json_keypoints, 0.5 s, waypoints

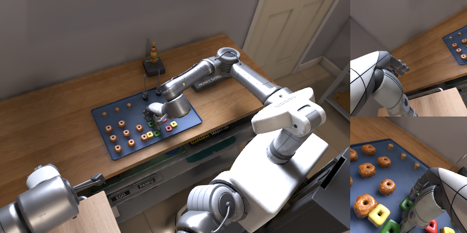R 540 65 6, 1 16 -99, 100 -3 1, 14, tips 16 29 122, 18 72 123, 7 47 79, -11 44 71. L 359 505 324, 0 0 -100, -100 0 0, 104, tips 9 10 133, 25 -112 135, 6 -113 135, -11 -113 131. Camera 33 485 967, 39 -45 -80, -69 -72 6
{"right": {"points": [538.6, 45.9, 124.9, 522.8, 65.6, 6.3, 557.2, 64.7, 6.6], "thumb": [16.1, 28.7, 121.6], "index": [18.1, 71.8, 123.0], "middle": [6.9, 46.9, 79.5], "ring": [-10.7, 43.7, 70.7]}, "left": {"points": [359.4, 505.1, 443.6, 297.3, 504.9, 323.8, 421.0, 505.0, 323.5], "thumb": [8.8, 10.0, 133.1], "index": [24.9, -112.5, 134.8], "middle": [6.5, -112.6, 135.3], "ring": [-11.3, -113.3, 131.3]}}

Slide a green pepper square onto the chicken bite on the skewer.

{"right": {"points": [538.8, 41.8, 151.7, 529.4, 61.9, 33.3, 549.4, 61.1, 33.3], "thumb": [16.2, 32.6, 121.9], "index": [17.8, 67.6, 122.5], "middle": [6.9, 46.9, 72.9], "ring": [-10.7, 44.8, 64.7]}, "left": {"points": [359.7, 504.7, 443.8, 297.6, 504.6, 323.9, 421.3, 504.6, 323.7]}}
